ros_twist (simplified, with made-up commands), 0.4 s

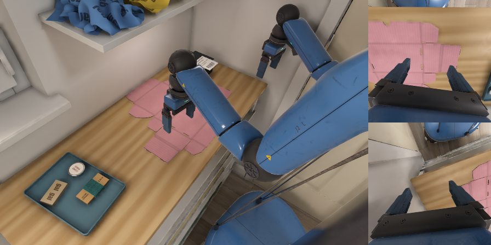R 419 -294 120, 0 0 -100, 0 100 0, 94. L 467 168 95, 0 0 -100, 0 100 0, 94. Base. Camera 93 560 674, 45 -51 -73, -70 -71 6

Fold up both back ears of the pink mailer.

right_twist: {linear: {x: 0.046, y: 0.054, z: -0.002}, angular: {x: -0.03, y: -0.04, z: 0.07}}
right_gripper: {position: 0.054}
left_twist: {linear: {x: 0.050, y: 0.028, z: -0.026}, angular: {x: 0.08, y: -0.09, z: 0.09}}
left_gripper: {position: 0.054}
cmd_vel: {linear: {x: 0.000, y: 0.001}, angular: {z: -0.001}}
